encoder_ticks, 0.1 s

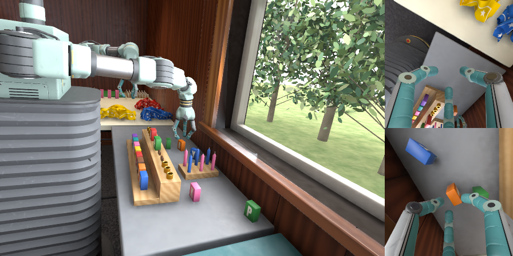R joints 88 -7 -107 49 -108 87 82, 595 70 73, 7 1 -100, -64 77 -3, 33, tips 0 -19 147, 31 18 147, -17 10 147. L joints 104 78 -97 123 -122 116 63, 365 398 203, 0 0 -100, 54 84 0, 49, tips 0 33 146, 28 -17 147, -28 -17 147. Torso joints 332. Base. Camera 230 -884 427, 37 88 -29, 93 -36 11
3050,1965,826,2609,816,3034,2976,33,0,-19,147,31,18,147,-17,10,147,3230,2939,949,3442,656,3363,2768,49,0,33,146,28,-17,147,-28,-17,147,332,0,0,2048

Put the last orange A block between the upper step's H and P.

3028,1959,822,2591,811,3017,2975,34,0,-20,147,31,18,147,-17,10,147,3230,2939,949,3442,656,3363,2768,50,0,33,146,28,-17,147,-28,-17,147,332,0,0,2048
